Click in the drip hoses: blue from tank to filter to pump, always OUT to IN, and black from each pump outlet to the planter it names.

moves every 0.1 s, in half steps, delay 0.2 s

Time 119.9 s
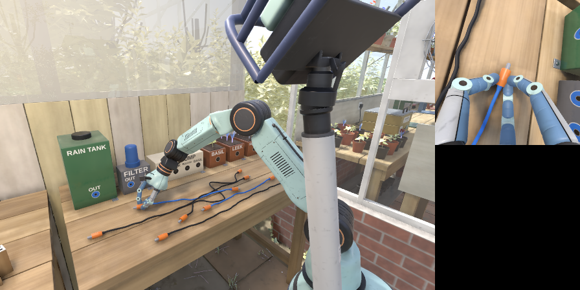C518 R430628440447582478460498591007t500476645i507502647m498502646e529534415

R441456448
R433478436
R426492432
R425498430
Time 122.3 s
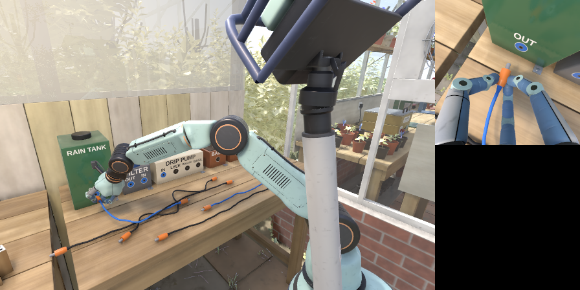C518 R396619431447579531574526562007t500476645i507502648m498502646e512543398

R497506505t500524488i465482468m530481470
hold
R500500500
hold
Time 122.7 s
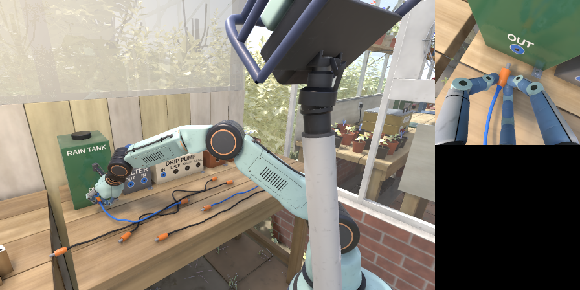C518 R394622433447579532575526560007t500476645i507502648m498502646e510547399

R498500501
R494500508500504500500
R489500515500506500500
R484500522500506500500
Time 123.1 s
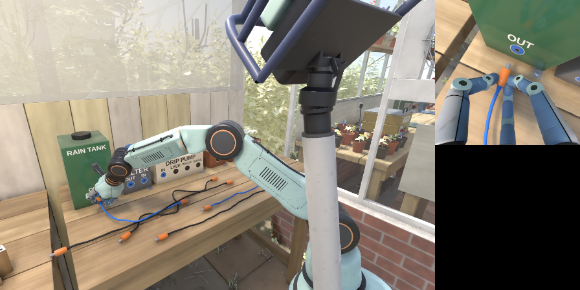C518 R394623433447579532576526560007t500476645i507502648m498502646e510547399

R483500523
R487500519501502502500
R489500512
R491498511
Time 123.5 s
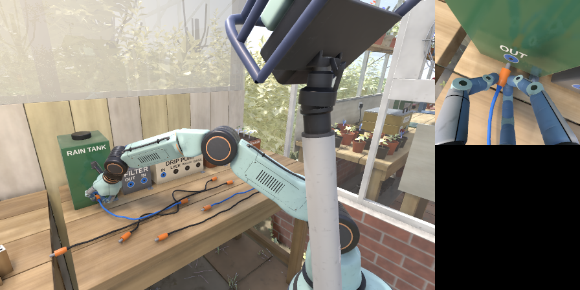C518 R390623439449578535578526557007t500476645i507502648m498502646e506553400

R492500509
R492502509
R491500511
Rt500528485i462480462m534480464
